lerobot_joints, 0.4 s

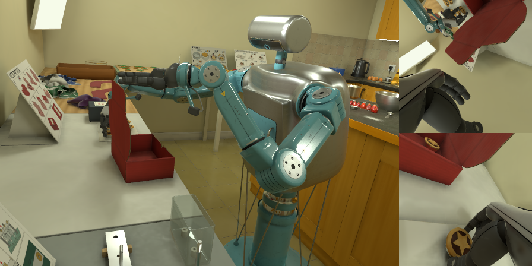R joints 77 37 -41 52 81 -74 -49, 675 -325 28, 1 0 -100, 64 77 1, 33, tips 15 13 125, 15 79 126, 6 43 74. L joints 71 31 -28 110 45 -55 -80, 680 153 330, 100 6 0, -6 99 14, 45, tips 15 -17 124, 21 -77 125, 4 -77 125. Torso joints 189. Base. Camera 784 923 458, -36 -88 -31, -93 35 10
{"right_j1.pos": 77.1, "right_j2.pos": 36.8, "right_j3.pos": -41.0, "right_j4.pos": 52.1, "right_j5.pos": 80.8, "right_j6.pos": -74.4, "right_j7.pos": -49.0, "right_grip.pos": 34, "right_thumb_x.pos": 14.6, "right_thumb_y.pos": 13.3, "right_thumb_z.pos": 124.8, "right_index_x.pos": 14.7, "right_index_y.pos": 78.8, "right_index_z.pos": 125.9, "right_middle_x.pos": 6.4, "right_middle_y.pos": 43.3, "right_middle_z.pos": 73.9, "left_j1.pos": 70.8, "left_j2.pos": 30.9, "left_j3.pos": -27.5, "left_j4.pos": 109.6, "left_j5.pos": 44.8, "left_j6.pos": -55.3, "left_j7.pos": -80.0, "left_grip.pos": 47, "left_thumb_x.pos": 15.1, "left_thumb_y.pos": -16.7, "left_thumb_z.pos": 124.2, "left_index_x.pos": 20.9, "left_index_y.pos": -76.9, "left_index_z.pos": 125.1, "left_middle_x.pos": 3.8, "left_middle_y.pos": -76.9, "left_middle_z.pos": 125.0, "t1.pos": 188.9, "forward.pos": 0.0, "left.pos": 0.0, "turn_left.pos": 0.0}

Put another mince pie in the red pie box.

{"right_j1.pos": 77.5, "right_j2.pos": 37.5, "right_j3.pos": -40.9, "right_j4.pos": 54.5, "right_j5.pos": 80.6, "right_j6.pos": -75.5, "right_j7.pos": -47.0, "right_grip.pos": 18, "right_thumb_x.pos": 15.1, "right_thumb_y.pos": 20.5, "right_thumb_z.pos": 123.6, "right_index_x.pos": 15.2, "right_index_y.pos": 71.5, "right_index_z.pos": 124.7, "right_middle_x.pos": 6.5, "right_middle_y.pos": 43.4, "right_middle_z.pos": 69.7, "left_j1.pos": 70.8, "left_j2.pos": 30.9, "left_j3.pos": -27.5, "left_j4.pos": 109.7, "left_j5.pos": 44.8, "left_j6.pos": -55.4, "left_j7.pos": -80.0, "left_grip.pos": 47, "left_thumb_x.pos": 15.2, "left_thumb_y.pos": -16.4, "left_thumb_z.pos": 124.2, "left_index_x.pos": 20.6, "left_index_y.pos": -76.9, "left_index_z.pos": 125.1, "left_middle_x.pos": 3.8, "left_middle_y.pos": -77.0, "left_middle_z.pos": 125.0, "t1.pos": 188.9, "forward.pos": -0.1, "left.pos": 0.2, "turn_left.pos": 0.0}
